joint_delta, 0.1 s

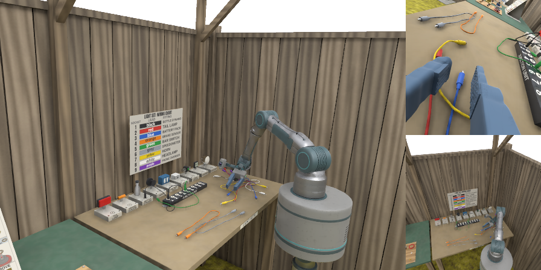R joints 35 67 88 50 84 13, 509 -106 891, 0 93 -36, 99 5 12, 34. Torso joints 257. Base. Camera -196 1503 1619, 48 -85 -23, -87 -50 5

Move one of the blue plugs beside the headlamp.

R498502509507492495482 B500500500
